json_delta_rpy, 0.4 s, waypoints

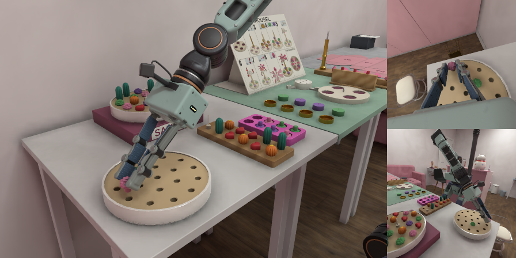R 428 528 79, -1 71 -70, 100 1 -1, 25. Camera 3 754 377, 68 -60 -41, -67 -74 -2

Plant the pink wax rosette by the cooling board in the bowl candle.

{"arm": {"position": {"x": -0.7, "y": 0.4, "z": -2.2}, "rotation": {"roll": 0.2, "pitch": 0.0, "yaw": 0.1}, "grip": 0.14}}
